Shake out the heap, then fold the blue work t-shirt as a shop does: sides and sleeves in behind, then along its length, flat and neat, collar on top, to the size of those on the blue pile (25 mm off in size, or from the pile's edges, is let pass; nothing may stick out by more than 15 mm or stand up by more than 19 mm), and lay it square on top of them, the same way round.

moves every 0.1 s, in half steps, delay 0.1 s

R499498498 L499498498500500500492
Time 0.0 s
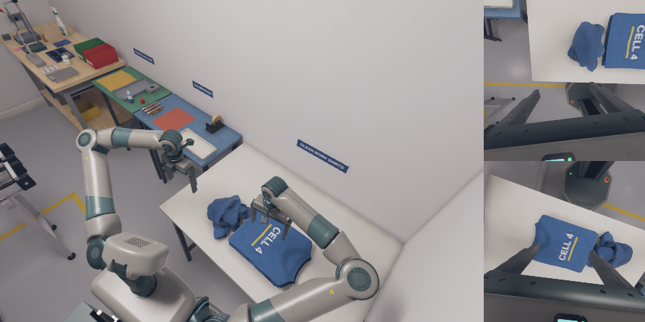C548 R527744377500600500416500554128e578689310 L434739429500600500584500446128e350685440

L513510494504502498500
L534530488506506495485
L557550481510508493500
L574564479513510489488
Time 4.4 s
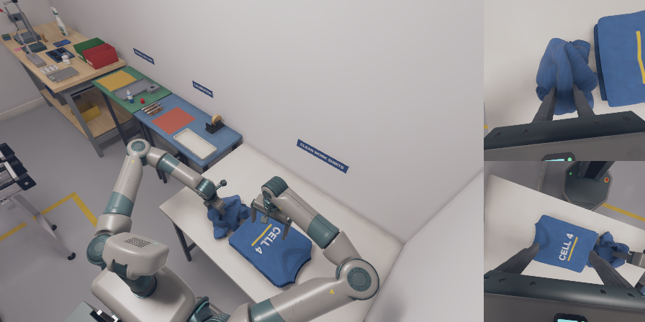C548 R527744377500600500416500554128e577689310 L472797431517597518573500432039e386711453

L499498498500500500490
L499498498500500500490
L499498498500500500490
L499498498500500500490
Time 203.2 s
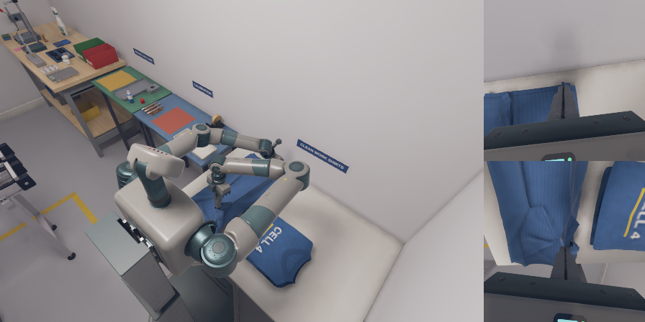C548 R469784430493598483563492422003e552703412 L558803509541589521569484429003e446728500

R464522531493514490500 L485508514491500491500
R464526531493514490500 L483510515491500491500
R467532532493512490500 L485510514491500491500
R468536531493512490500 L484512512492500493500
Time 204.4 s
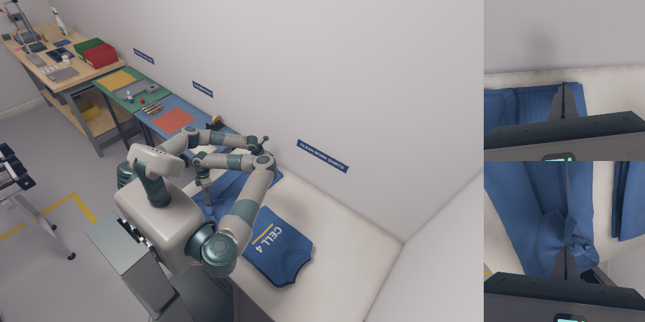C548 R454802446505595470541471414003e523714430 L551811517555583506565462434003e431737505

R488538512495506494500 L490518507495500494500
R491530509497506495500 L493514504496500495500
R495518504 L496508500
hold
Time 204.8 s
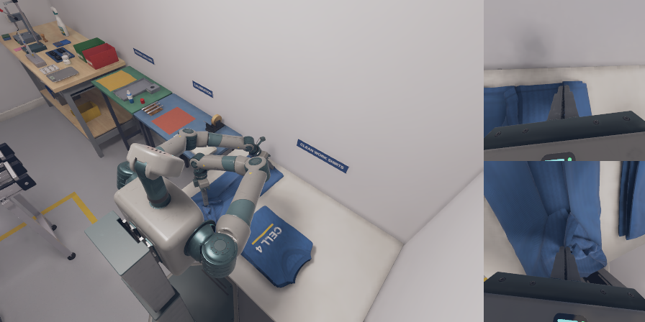C548 R451809448508594467536466413003e516719432 L549815519558581503563457436003e427740505

R501502497500500500500
hold
R501498497
hold
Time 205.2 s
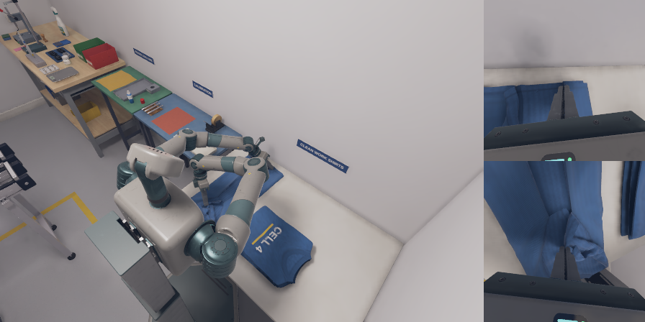C548 R451810449508594467535466413003e515719432 L549815519558581503563457436003e427740505

hold
hold
R501498497 L502496495
L504496494
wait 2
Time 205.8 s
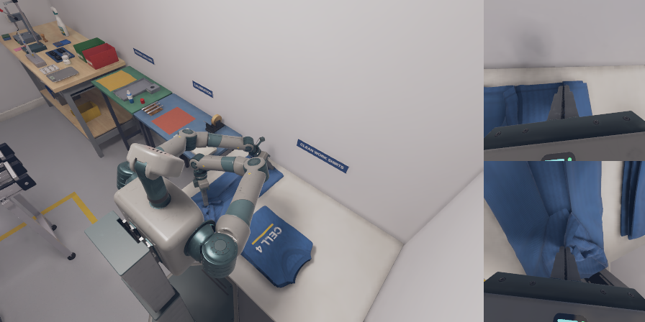C548 R451810449508594466536466413003e515719432 L549815519558581503563457436003e427740505

hold
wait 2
R500506500 L496504500
R498514501 L494508501
R496514502 L494508501
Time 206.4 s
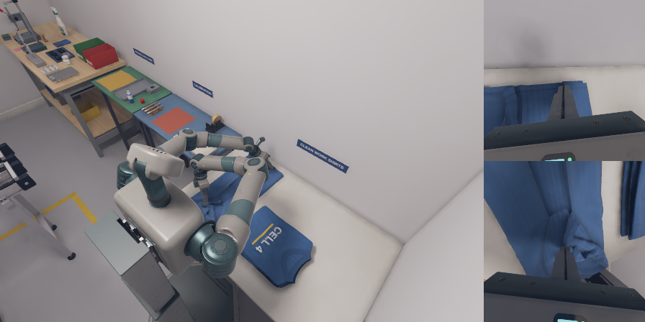C548 R451811449508594466536466413003e515720432 L549815519558581503563457436003e427740504

R498508501
R499502498 L499500498
hold
hold
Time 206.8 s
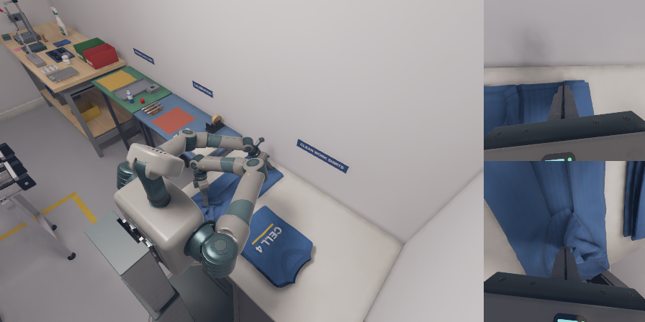C548 R451812450508594466536466413003e515721432 L548816519558581503563457436003e427741504

hold
hold
R501498497500500500518 L499498498500500500517
hold
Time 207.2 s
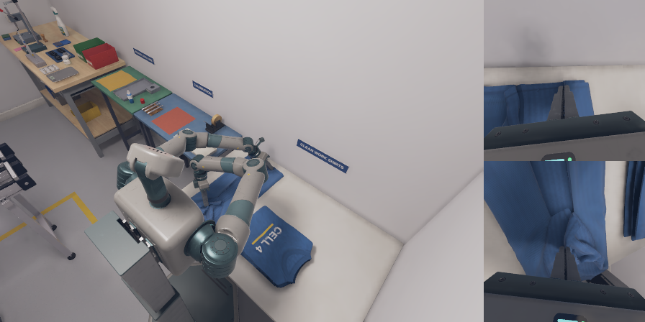C548 R451813449508594466536466413003e515721432 L548817519558581503563457436003e427741504

hold
hold
R495496504 L494496501
R486490513 L483492511
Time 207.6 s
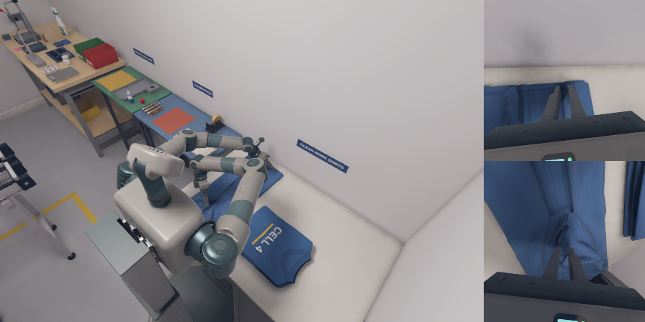C548 R451813449508594466536466413021e515721432 L548816519558581502563456436020e427741504

R482478518502498499504 L473480518504500503504
R483464515506494499500 L469464518506500508500
R486452507513488498506 L471446510512502514504
R488442499515484499500 L474432502513502518500
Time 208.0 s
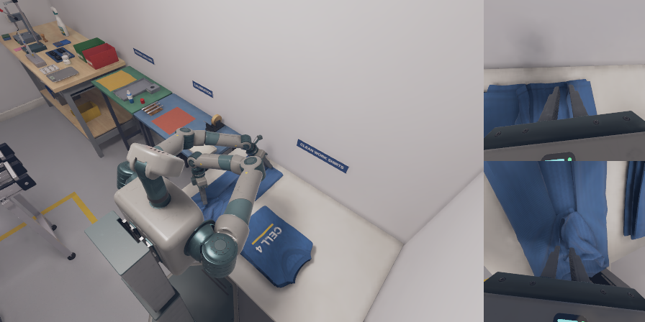C548 R448809453509594468537467413028e512719433 L544813522556583504564459435025e424739506

R491438495518482500500 L476426496512502521503
R494440492517484503500 L473426495509502522500
R497446488517484503504 L472428494507502523500
R503448483517484503500 L471430490505502524500
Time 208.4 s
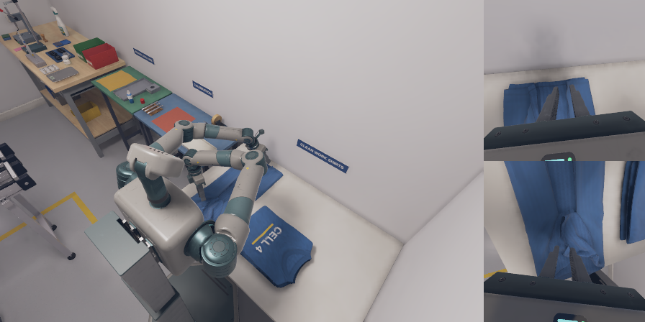C548 R447799452511597479546476414032e513710434 L540801522546588509567472432028e424729509

R508450476515482504503 L469432486504502522505
R515452468515482504500 L467432483504502522500
R522454463515484504500 L463432480504502522503
R528456457517484503500 L463432478503502525500
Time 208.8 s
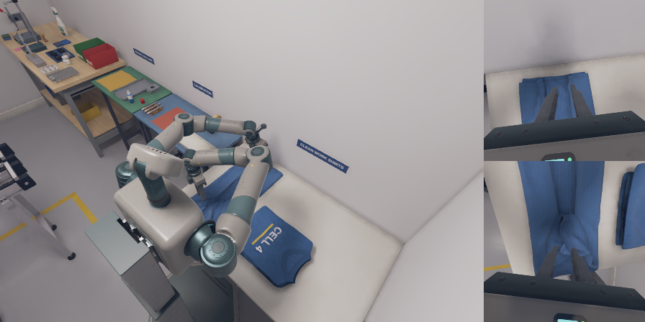C548 R448790448511599490555486418035e518703432 L534790520534593511570483430036e426719511

R532458451517484503504 L463434474503502525500
R536460447515484504500 L462436472502502523500
R536466447513484505500 L464440471503502521504
R533472453512486503500 L468450476504502518500
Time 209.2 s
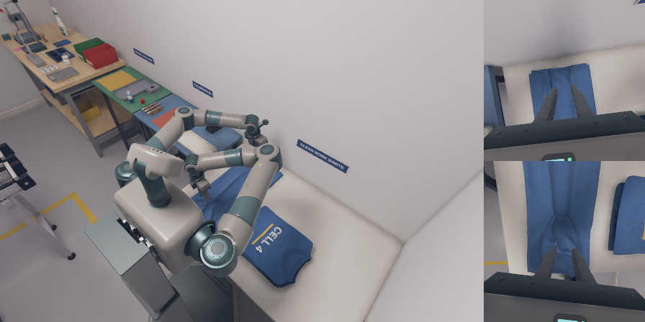C548 R454783440509600501563495423039e527696428 L528779516521597513571494429040e428710511

R524480464508490503500 L477464480503502514500
hold
hold
hold
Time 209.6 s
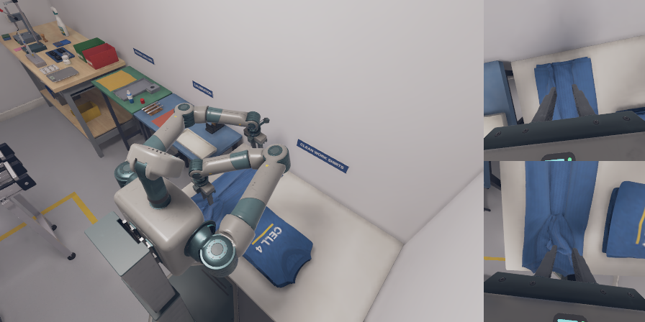C548 R458780435507600507567500426039e534692424 L524773514515598514570500429040e429704511

hold
R486514507
R469532518499500503500
R452552526497500504500
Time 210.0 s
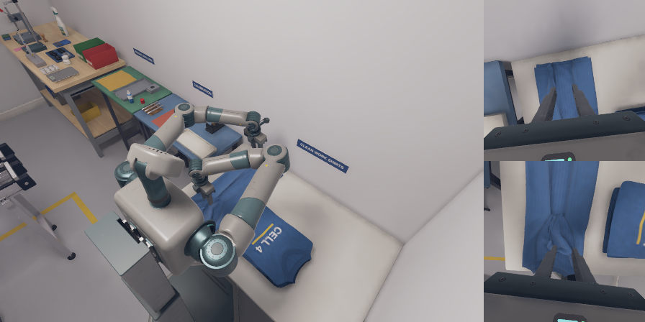C548 R457782436507600506567500426039e534693425 L524773514514598514570500429040e430704511

R446562531495500504497
R448570530495500504500
R452574526496500506496
R462576518496500506500
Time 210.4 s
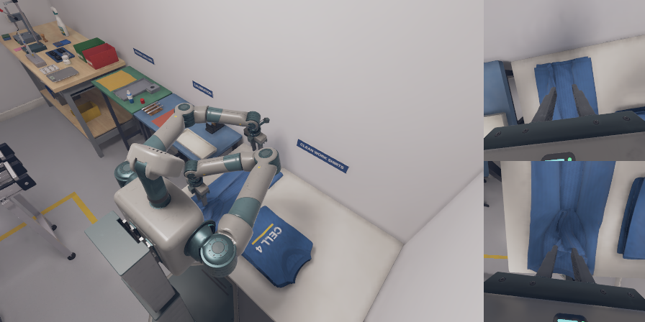C548 R448793442505600503567499426034e526702429 L524773514514598514570500429040e430704511

R470578512496500506500e482560504
R482580509496500506500e488558499
R488580503498500505500e496554495
R494576501
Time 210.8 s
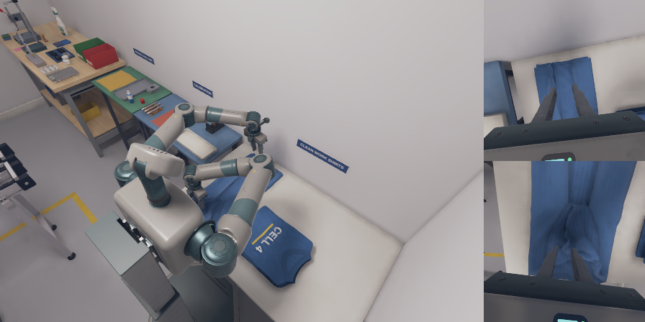C548 R443807444501600500567499426034e522713430 L524773514514598514570500429040e430704511

R498566496501500502493
R502542495
R505518491500500500493
R507504492
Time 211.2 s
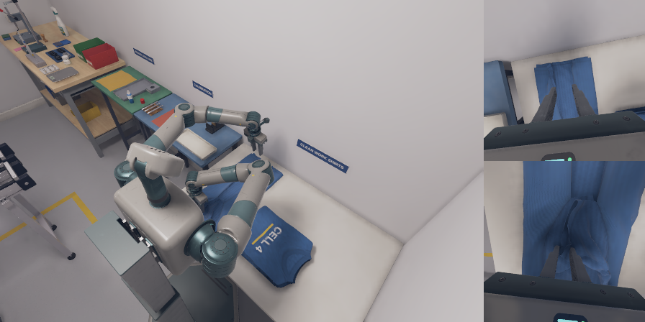C548 R443817444500600500567500426020e521721430 L524773514514598514570500429040e430704511

R506500490500500500490
R506498490500500500490
R505498491500500500504
R504498494
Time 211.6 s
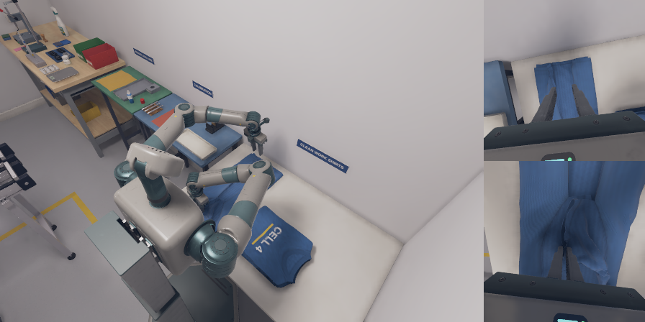C548 R444817443500600500567499426012e522721429 L524773514514598514570500429040e430704511

R502498495
hold
R501498497501500502494
R501498497501500502494
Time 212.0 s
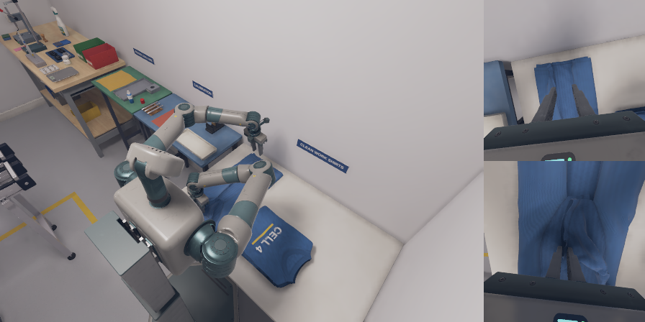C548 R444817442500600500567499426013e522721429 L524773514514598514570500429040e430704511

R501498497500500500495
hold
hold
hold
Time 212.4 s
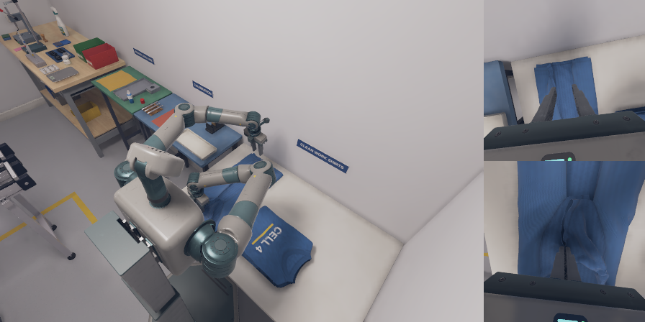C548 R445817442500600500567500426003e523721429 L524773514514598514570500429040e430704511

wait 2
R496490502496504495500
R491480504491508491500
R487478509486510489500
R483482511484512486500
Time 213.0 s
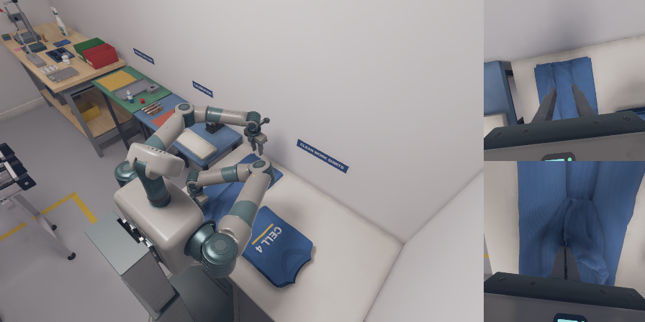C548 R444817443501600498566498425003e520720430 L524773514514598514570500429040e430704511

R479488512482512486500e452512515
R478490515482514486500e447534510
R478494515483514488500e453534508
R482496513486512489500e451526509
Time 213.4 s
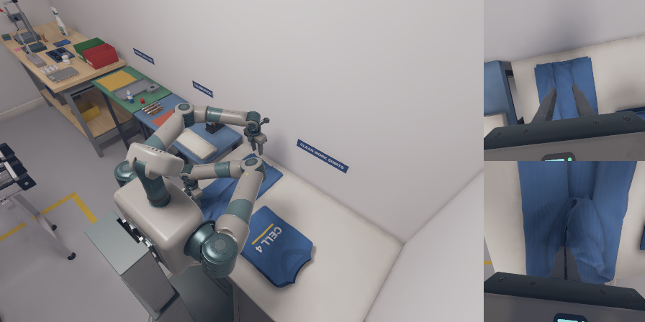C548 R441814446510599486559483421003e512722433 L524773514514598514570500429040e430704511

R488498508491508491500
hold
hold
hold
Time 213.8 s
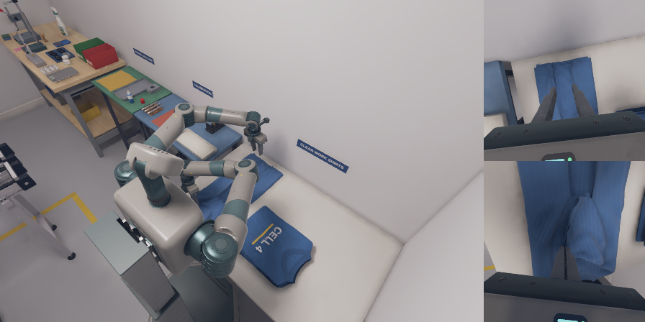C548 R438814448514597479554475420003e505725434 L524773514514598514570500429040e430704511

hold
R499498498
hold
R497500504504502505500e511512495
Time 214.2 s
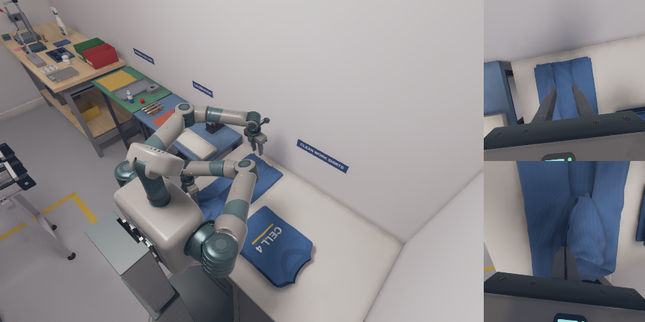C548 R438814448514597479554475419003e505725434 L524773514514598514570500429040e430704511

R495504513512504507500e522532487
R494506521519506511500e530538483
R493506526521508512500e532528484
R494504521517508512500
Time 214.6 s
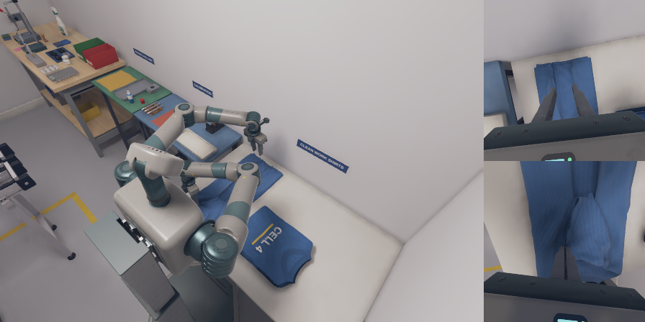C548 R437814450510599486553483417003e508728432 L524773514514598514570500429040e430704511

hold
hold
hold
R499498498
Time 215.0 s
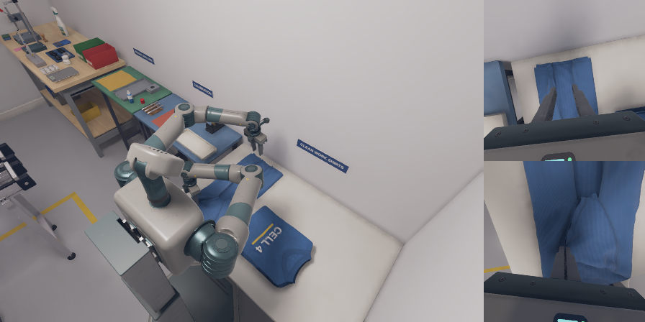C548 R437815453505599491551490414003e511730431 L524773514514598514570500429040e430704511

hold
hold
R499502498
R499506498502500499516
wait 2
R501500497500500500500
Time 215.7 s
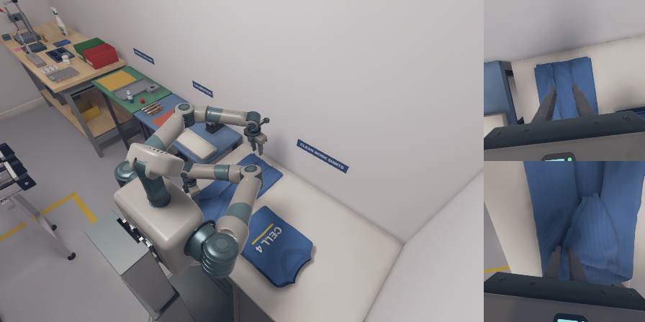C548 R437816453505599491551490414019e511731431 L524773514514598514570500429040e430704511

hold
hold
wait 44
R499496498
R494492505
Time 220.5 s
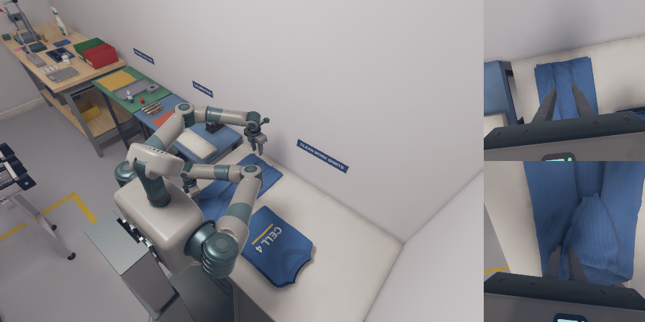C548 R437816453505599491551490414019e511731431 L524773514514598514570500429040e430704511

R488484512
R487464511503496501500
R493446504506494504500 L496496497
R499438494507492505500 L480494496497500499500
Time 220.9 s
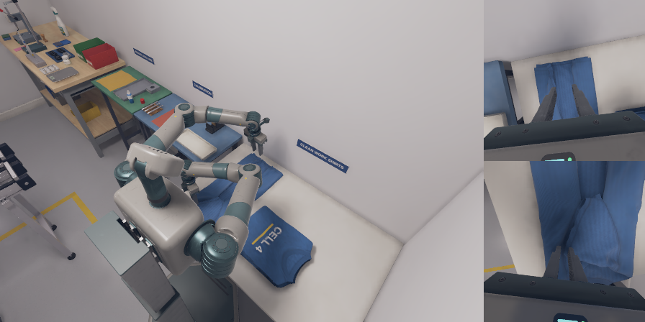C548 R435813455505600492552491415019e509729432 L524773514514598514570500429040e430704511

R503442488508492507497 L459494493494500501496
R505454482504490509500 L429492492489502501500
R505464478503490510497 L406492490487502502497
R511474472501490511500 L389492487484502503500
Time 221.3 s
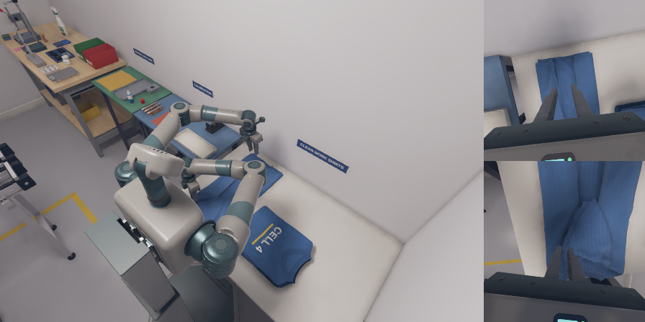C548 R435803453501600496557497418013e514724431 L516772513514598510570497428033e424704513

R515478468501492511500 L380492483481502503497
R524480462502492513500 L378492477481502503500
R529480455502492513497 L380494474481502503497
R535482449500492513500 L383494470481502503500
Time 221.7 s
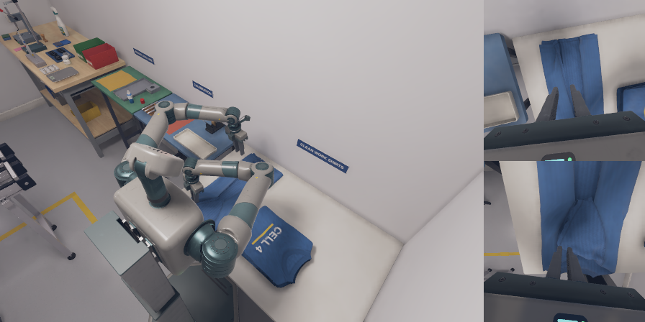C548 R438800448494600497561501421009e522723429 L496771511514599500569490428027e405705517

R540484445499492512500 L388494466479502503497
R544486440499490512500 L392494462479502503500
R549488436501490511500 L398496456480502505497
R552490430502492513500 L405496451480502505500e416504492
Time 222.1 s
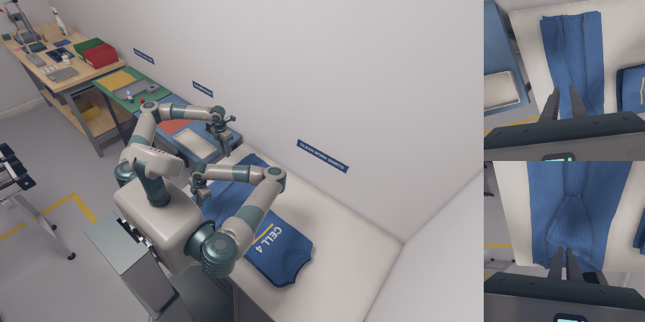C548 R445797439487599497565506424009e534724422 L477771505512599488568483429021e386706518

R557490425502492513491 L411496446479502503497e421502489
R561492421499492512500 L417498440482502504500e428504489
R561494421501492511500 L422500436482502504497e438502488
R553496432500492509500 L425506432486504507500
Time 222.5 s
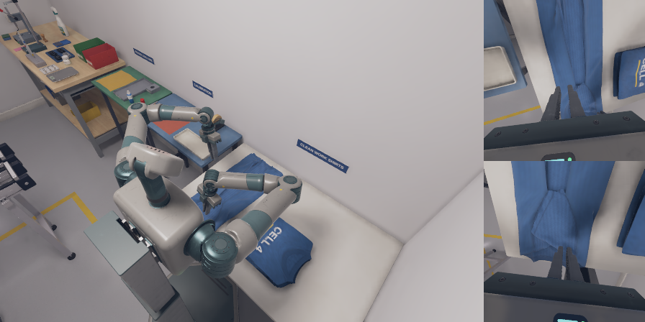C548 R455796426480598497568512427009e549725411 L461771496511597478568477430015e371707516

R544498445499494507500e560496440 L426514431487504509496
R527498464e537496462 L427526429487504509500
Re519496480 L428534426487504509500
L429544423487504509500
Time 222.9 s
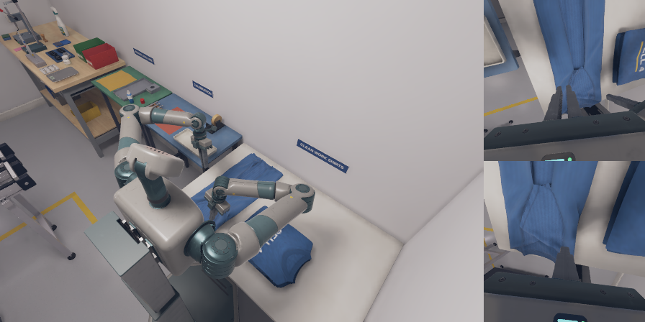C548 R462795418476597497569515429000e560725401 L451773486507595471568474431011e361708513

R501500497500500500500 L428550422487504509496
L432558420488504508500
L433562417488504508495
L437562417488504508500
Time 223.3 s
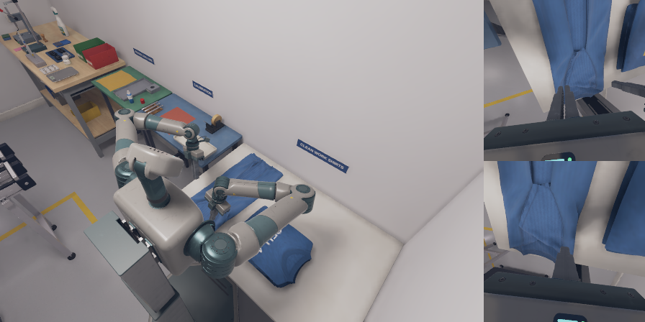C548 R463796418476597496569515429000e561726400 L437783471501593463567472431000e354712511

L443560423488504508500
R499498498 L452550434492504506500
L464540449494502505500
L480522468e496508497
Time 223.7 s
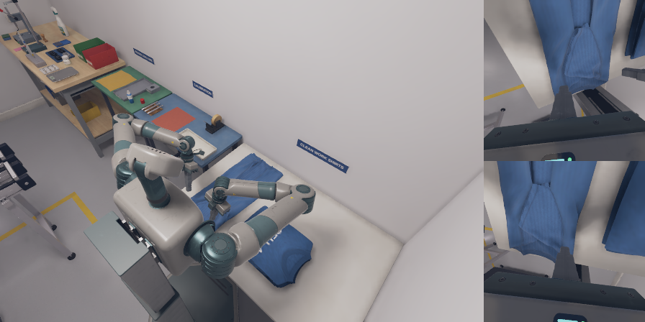C548 R463795418476597496569515429000e561726400 L427793459496590457567471432000e350717508

Le503498501
L496500493
hold
hold
